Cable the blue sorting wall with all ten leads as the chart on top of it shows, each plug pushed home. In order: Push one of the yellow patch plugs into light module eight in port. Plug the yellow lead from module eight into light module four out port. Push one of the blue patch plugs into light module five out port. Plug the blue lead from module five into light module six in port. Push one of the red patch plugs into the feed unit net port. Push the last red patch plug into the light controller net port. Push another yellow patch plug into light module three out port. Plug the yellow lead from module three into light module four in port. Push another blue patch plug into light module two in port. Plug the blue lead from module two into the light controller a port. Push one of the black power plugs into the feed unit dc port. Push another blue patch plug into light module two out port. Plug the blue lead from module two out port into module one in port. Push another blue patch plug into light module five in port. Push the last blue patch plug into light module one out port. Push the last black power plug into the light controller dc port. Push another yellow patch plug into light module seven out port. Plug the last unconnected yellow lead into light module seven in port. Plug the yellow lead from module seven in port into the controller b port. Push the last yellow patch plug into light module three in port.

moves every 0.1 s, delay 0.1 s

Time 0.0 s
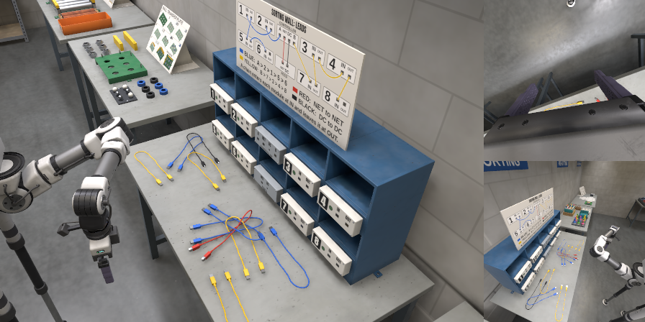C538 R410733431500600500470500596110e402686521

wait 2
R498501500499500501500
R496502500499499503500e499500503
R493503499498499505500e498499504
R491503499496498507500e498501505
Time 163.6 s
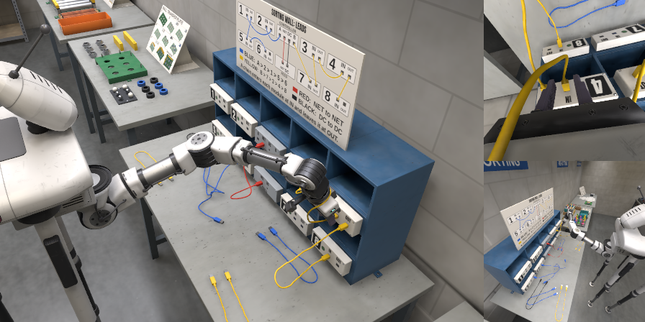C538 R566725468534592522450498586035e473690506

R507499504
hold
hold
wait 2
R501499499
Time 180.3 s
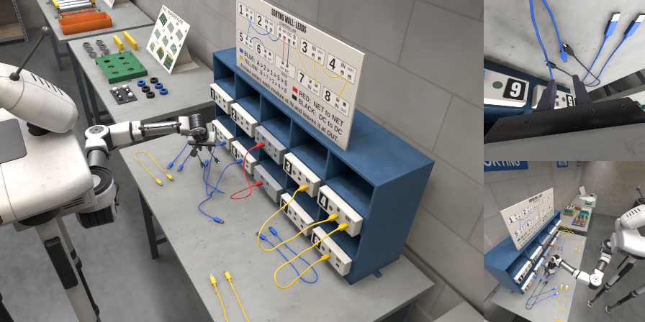C538 R462771612505587550400500509032e372720559

R501527504
R501515503
R501507502
hold
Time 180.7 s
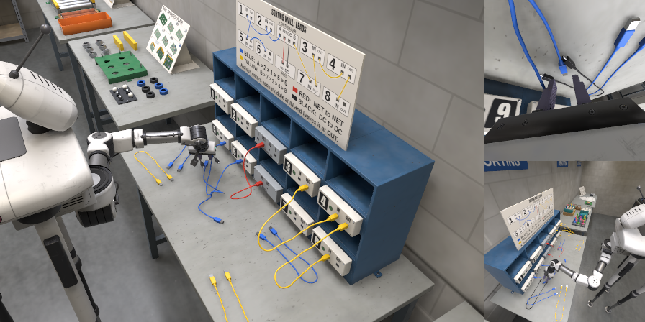C538 R462782614505586550400500509032e372725558

R500501500
hold
hold
hold
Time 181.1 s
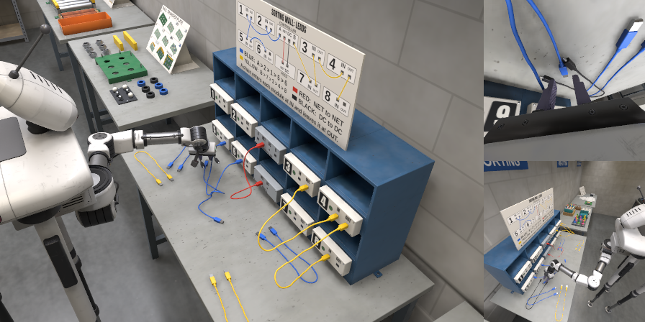C538 R462783614505586550400500509032e372726558

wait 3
R500500501
hold
hold
R500500500500500500489
hold
hold
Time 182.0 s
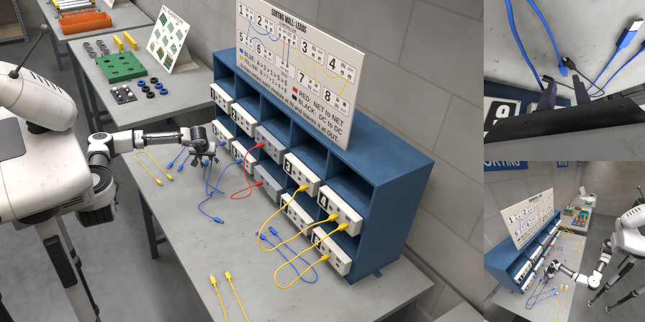C538 R462783615505586550400500509032e373726558

hold
hold
R500504504
R500509511
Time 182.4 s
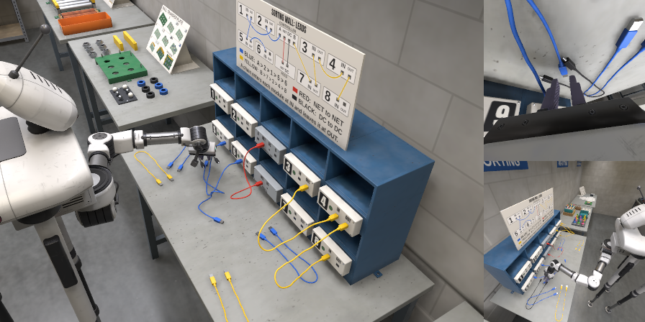C538 R462783615505586550400500509021e373726558

R501513515
R501514514
R501514509e507505501
R500513503e502502500
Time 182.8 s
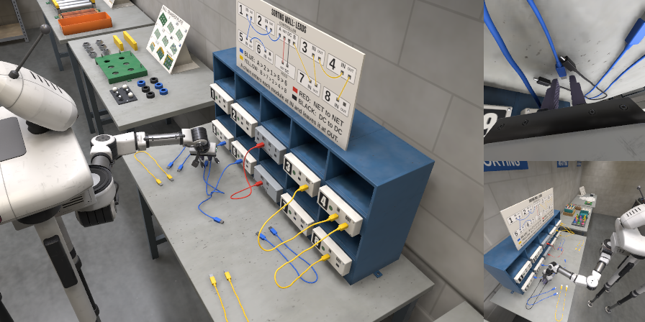C538 R462788620505586550400500509021e375728559

R500510498e501502500
R499506493499500500500e497502499
R499502491e497502499
R499502490
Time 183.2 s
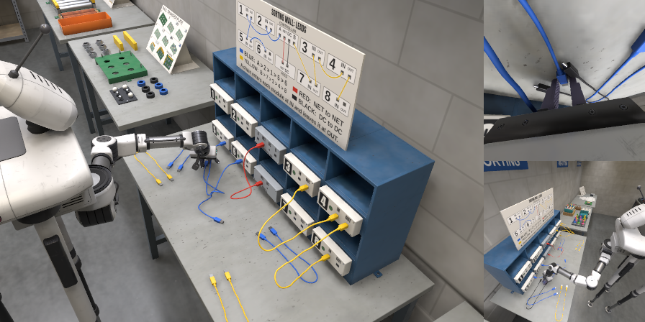C538 R462791619505587550400500509021e375729558

R500502492500500500500
hold
hold
R500502499499500500479
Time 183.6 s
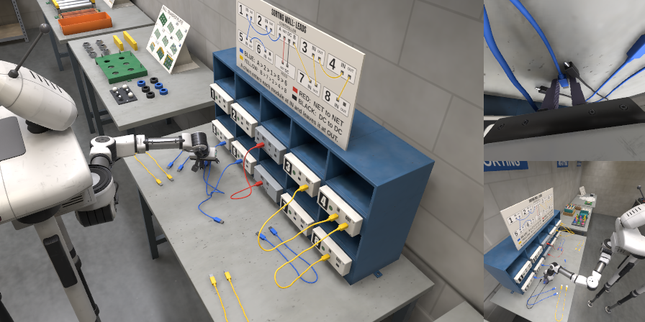C538 R462791617505586550400500509021e374730558

hold
hold
hold
R501502499500500500500
hold
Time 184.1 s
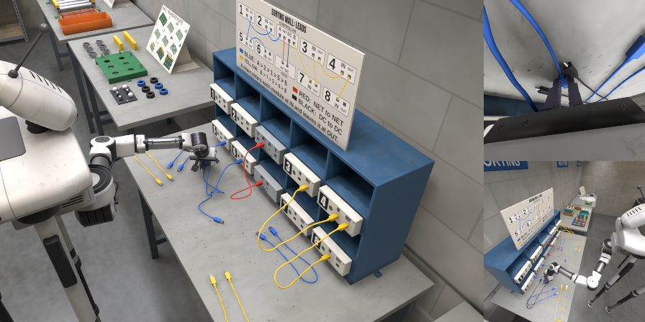C538 R461791617504587550400500509014e374730558

hold
R501491499
R501479499
R500463501e498481502
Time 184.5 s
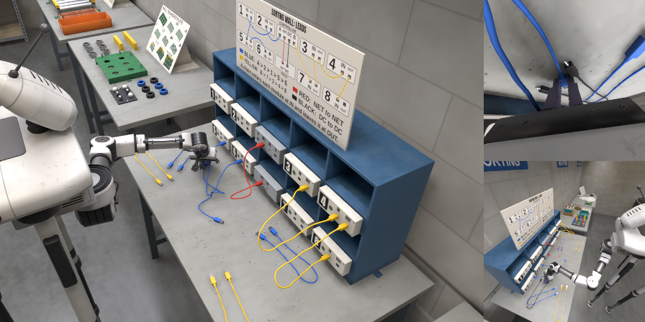C538 R462790616504587550400500509014e374730558

R500455500e498477502
R502445498500503500500e498471502
R506441492500508500500e496470501
R513441482500518500500
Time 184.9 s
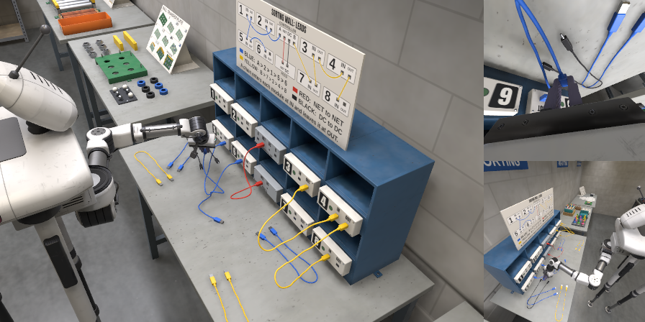C538 R462771616506587550401500512014e373721559

R519445472500527500500
R524451465500533500500e488482496
R525451464500535500500e493482497
R525451464500535500500e498483498
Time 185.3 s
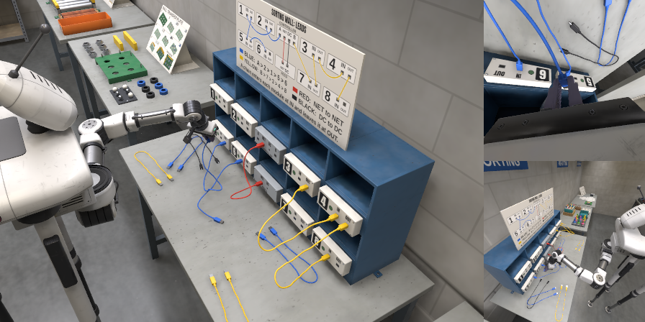C538 R470749604523587544412499548014e369711558

R525453465500534499500e502486499
R526460471500530499500e508490501
R528467481500525500500e519492504
R530480496499516500500e527495506
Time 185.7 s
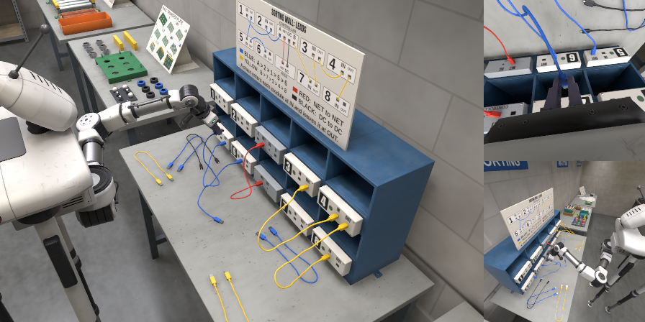C538 R480731591541586530441500581014e369705557

R530491507499508500500e528495505
R525498511500502500500e525497504
R518499509e520499503
R510500506e509500501
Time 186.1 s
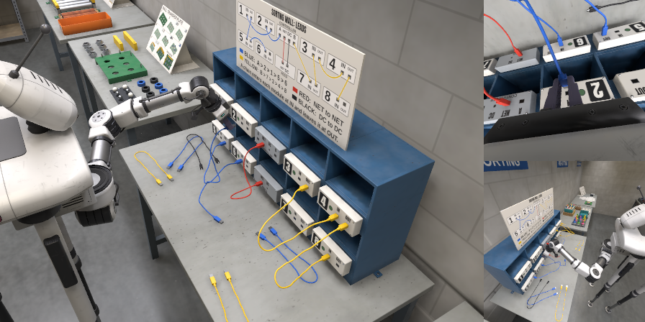C538 R491727593543587524451500587014e380703559

R504501504
R501500502
R501499500
hold
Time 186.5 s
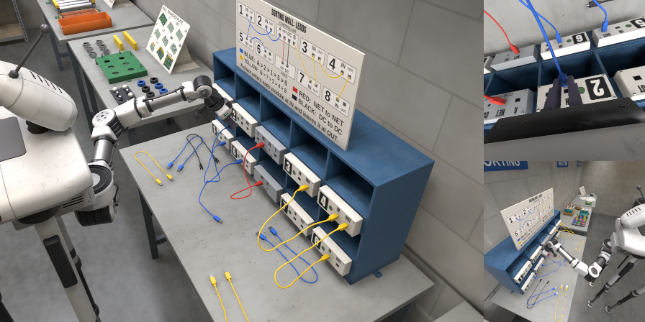C538 R493727595543587525450500587014e383703560

R500500500
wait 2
R504500501
R508500503
R510500504
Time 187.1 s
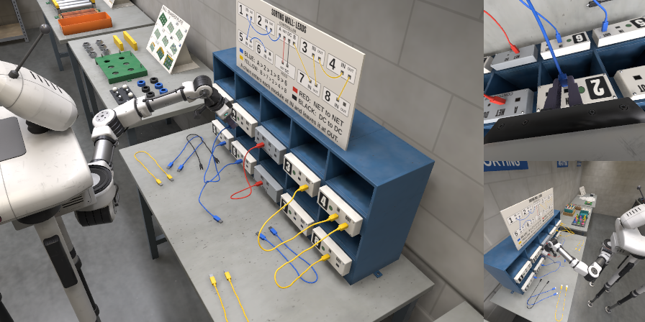C538 R493727595543587525450500587014e384703560

R508500504
R506500503
R505500503
R506500503
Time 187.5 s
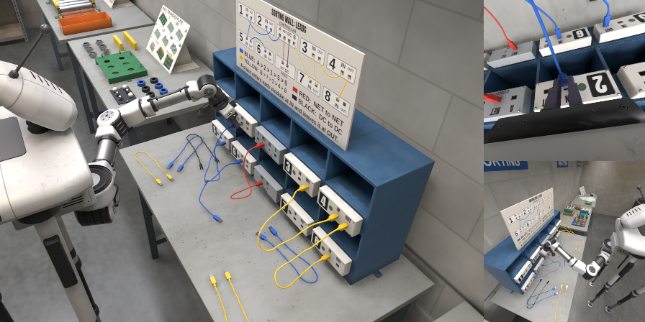C538 R497727596543587525450500587014e387703560

R507500504
R509501505
R509502506501501499500
R510502506
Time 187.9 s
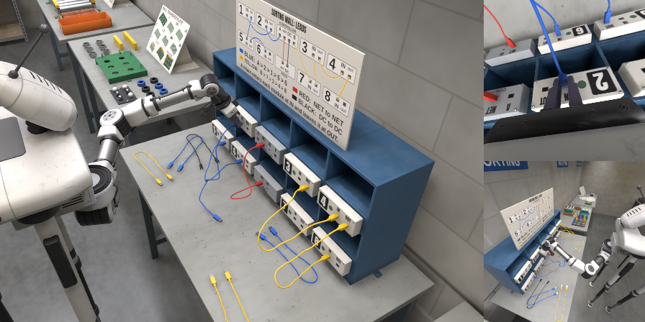C538 R499727597543587525450500587014e390703560

R510503506
R510503506
hold
R511503506
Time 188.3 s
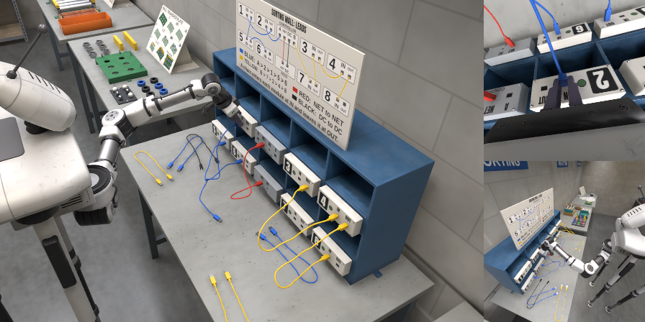C538 R500727598543587524451500587014e392703560

R510503506
R507503504
R503502502e496498500
R500502500501500499500
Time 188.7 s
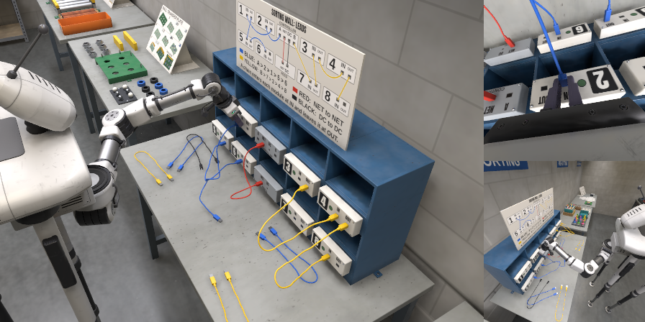C538 R500727598543587524451500587014e392703560

R498501499
R498501498
hold
hold
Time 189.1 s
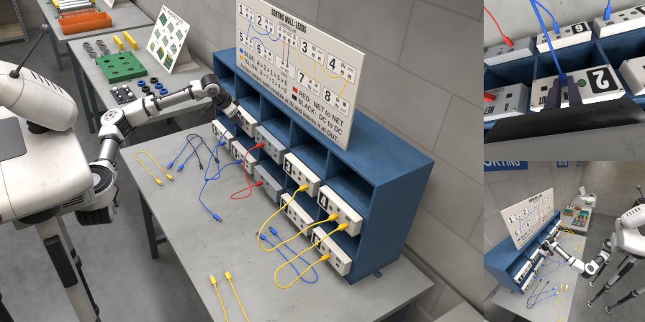C538 R500727598544586525451499587014e390702560

R500499500500500500500
hold
hold
hold
R499500500500500500514
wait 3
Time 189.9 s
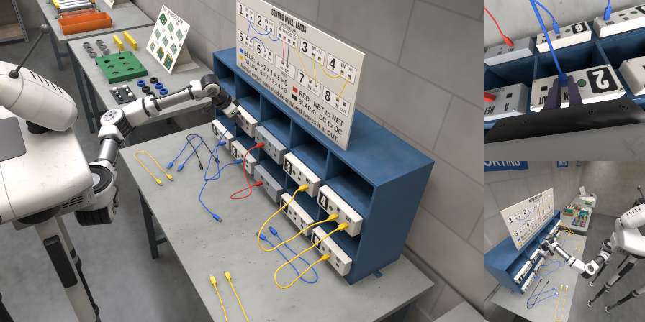C538 R500727598544586525451499587016e390703560

hold
hold
R500499499500500500504
R494494496499500501500
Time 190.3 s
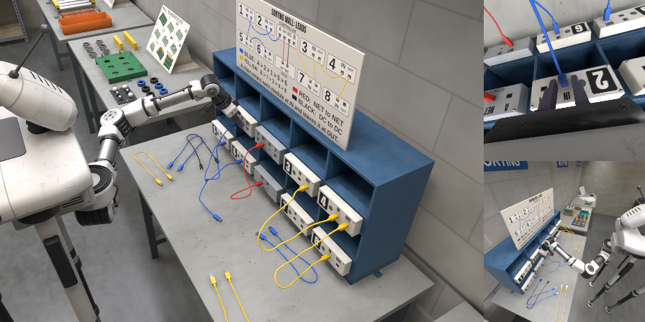C538 R500727598544586525451499587032e390703560

R486486492
R475483486
R466485479500501500500e465494495
R463492466500508500500e458501494
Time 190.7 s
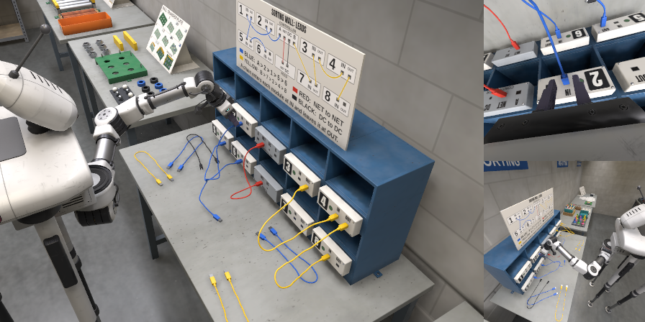C538 R493722594543587525451499587032e386701560

R466500453500518500500e460510494
R475509443499528501500e468522496
R484515438499534501500e477525497
R490517436499537501500
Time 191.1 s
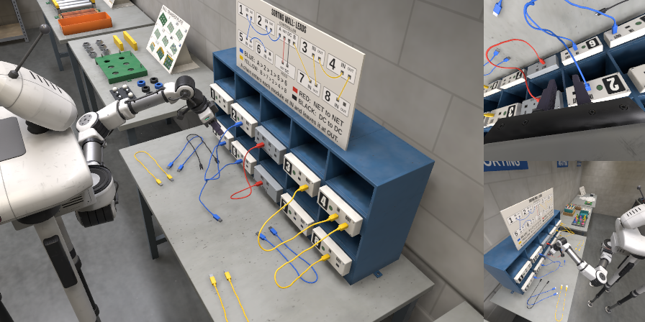C538 R480723575548587512476499597032e370704557

R491517435500538501500
R491518435500538501500e500527502
R491520436499538500500e502525501
R492530445499533500500
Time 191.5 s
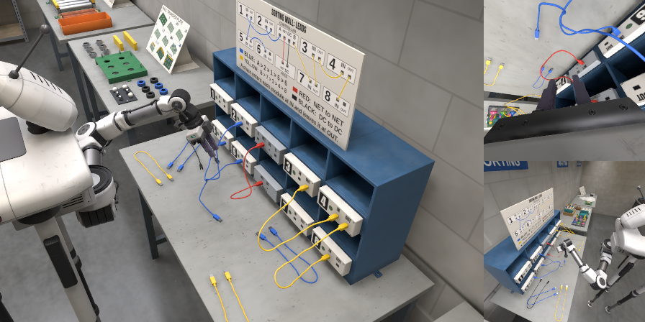C538 R476730549547588488527499596032e366715557

R493543456500526501500
R496556473500516501500e498537496
R499563489e493539492
R500566499e490538489
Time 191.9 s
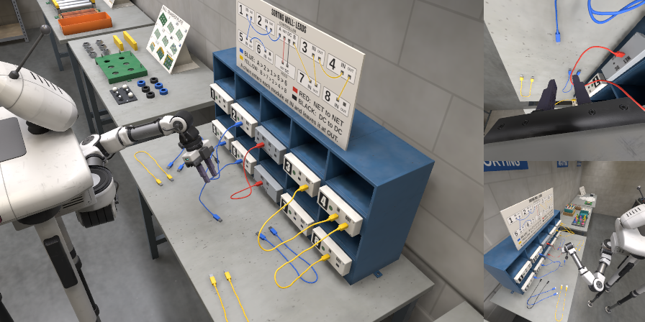C538 R474748534540588474555500583032e367728557

R500566500e490536488
R501561499e492533488
R503551498e497527490
R504537498e499518493
